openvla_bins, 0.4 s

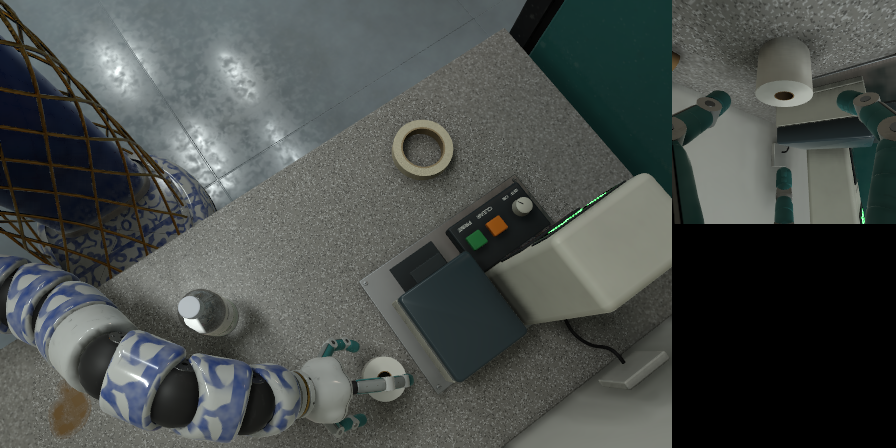R 53 239 795, 67 12 74, 29 -95 -10, 108, tips 0 -62 147, 54 31 147, -53 31 147. Camera 939, 0 -24 -97

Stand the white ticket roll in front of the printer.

144 131 147 130 128 128 174 128 133 128 125 126 128 132 125 128
